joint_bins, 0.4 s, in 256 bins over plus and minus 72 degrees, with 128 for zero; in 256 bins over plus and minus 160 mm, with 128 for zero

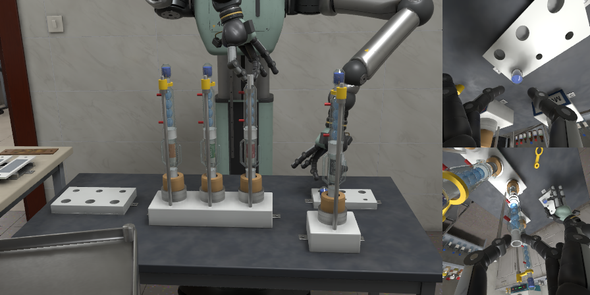R joints 117 18 -105 105 -59 12 41, 525 49 401, 20 29 -94, -78 62 3, 12, tips 0 -16 144, 23 86 142, 0 14 146, -23 79 145. L joints 83 60 -123 114 -38 -18 -1, 444 262 88, 19 -19 -96, 71 70 0, 39, tips 0 29 145, 23 -103 129, 0 -28 146, -23 -102 129. Torso joints 794. Base. Camera 1784 99 611, -95 -10 -31, -9 100 -3

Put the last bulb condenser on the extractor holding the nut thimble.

127 128 128 128 128 127 128 30 128 116 133 128 128 128 128 145 135 128 128 128 128 128 128 128 128 128 128 80 128 128 128 128 128 128 128 128 128 128 128 128 128 128 128 128
